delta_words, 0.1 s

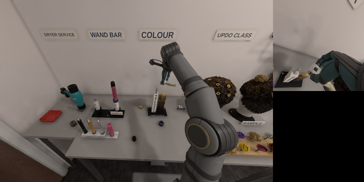R 171 278 500, -9 100 -1, 54 5 84, 25, tips 13 20 104, 18 58 105, 3 57 106. Base. Camera 576, 0 58 82, 100 0 0

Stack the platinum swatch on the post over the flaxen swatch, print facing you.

R left 25 up 4 away 13 tipaway 4 ccw 31 tipleft 5 close 15t501514496i500491498m500495499 B500500500
